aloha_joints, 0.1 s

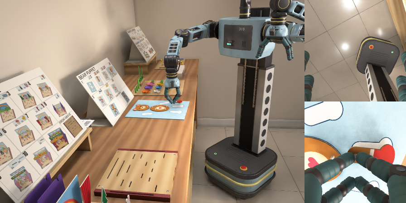R joints 88 6 -109 48 -79 74 80, 587 -67 829, 0 0 -100, -78 62 0, 0, tips 19 -8 131, 19 8 131, -19 5 131, -19 -6 130. L joints 118 86 -87 121 -71 115 -36, 342 356 1086, 0 0 -100, 24 -97 0, 112, tips 19 66 131, 19 -66 131, -19 -66 131, -19 66 131. Torso joints 659. Base. Camera 1443 926 1343, -54 -76 -37, -79 60 -7
[2.053, 1.500, -1.513, 2.117, -1.245, 2.001, -0.634, 1.00, 0.019, 0.066, 0.131, 0.019, -0.066, 0.131, -0.019, -0.066, 0.131, -0.019, 0.066, 0.131, 1.532, 0.110, -1.901, 0.844, -1.376, 1.296, 1.388, 0.00, 0.019, -0.008, 0.131, 0.019, 0.008, 0.131, -0.019, 0.005, 0.131, -0.019, -0.006, 0.130, 0.659, 0.000, 0.000, 0.000]

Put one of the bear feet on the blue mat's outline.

[2.053, 1.500, -1.513, 2.117, -1.245, 2.001, -0.634, 1.00, 0.019, 0.066, 0.131, 0.019, -0.066, 0.131, -0.019, -0.066, 0.131, -0.019, 0.066, 0.131, 1.526, 0.106, -1.902, 0.846, -1.379, 1.292, 1.368, 0.00, 0.019, 0.000, 0.128, 0.019, -0.002, 0.126, -0.019, -0.004, 0.127, -0.019, 0.002, 0.126, 0.659, 0.000, 0.000, 0.000]
